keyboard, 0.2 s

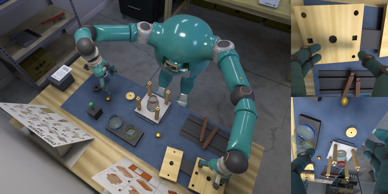R -192 710 533, 25 97 -4, 15 0 99, 100, tips 0 -59 145, 12 58 147, -12 58 147. L 263 848 138, -7 100 4, -86 -8 51, 74, tips 0 46 146, 12 -45 147, -12 -45 147. Base. Camera 943, -2 85 53, 100 3 0

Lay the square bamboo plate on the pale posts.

L> d4 f15 s14 k2 q5 l3
